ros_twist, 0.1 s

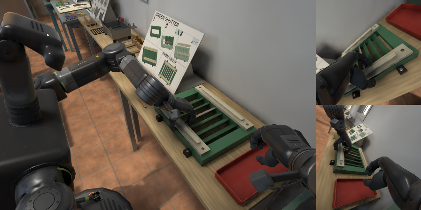R 557 -329 179, 17 30 -94, 47 82 34, 15, tips 15 32 124, 23 62 125, 6 62 125, -10 40 66, -21 39 59. L 514 -63 54, 0 0 -100, -100 0 0, 52, tips 15 -13 125, 24 -80 126, 6 -80 125, -10 -40 66, -21 -39 59. Base. Camera 222 -463 592, 34 67 -66, 87 -49 -5

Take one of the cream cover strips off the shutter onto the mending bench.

right_twist: {linear: {x: 0.000, y: 0.000, z: 0.000}, angular: {x: 0.00, y: 0.00, z: 0.00}}
right_gripper: {position: 0.015}
right_thumb: {thumb_x: 0.000, thumb_y: 0.000, thumb_z: 0.000}
right_index: {index_x: 0.000, index_y: 0.000, index_z: 0.000}
right_middle: {middle_x: 0.000, middle_y: 0.000, middle_z: 0.000}
right_ring: {ring_x: 0.000, ring_y: 0.000, ring_z: 0.000}
right_little: {little_x: 0.000, little_y: 0.000, little_z: 0.000}
left_twist: {linear: {x: 0.000, y: 0.000, z: 0.000}, angular: {x: 0.00, y: 0.00, z: 0.00}}
left_gripper: {position: 0.046}
left_thumb: {thumb_x: -0.001, thumb_y: -0.052, thumb_z: 0.000}
left_index: {index_x: 0.000, index_y: 0.052, index_z: 0.000}
left_middle: {middle_x: 0.000, middle_y: 0.051, middle_z: 0.000}
left_ring: {ring_x: 0.000, ring_y: 0.000, ring_z: 0.000}
left_little: {little_x: 0.000, little_y: 0.000, little_z: 0.000}
cmd_vel: {linear: {x: 0.000, y: 0.000}, angular: {z: 0.00}}
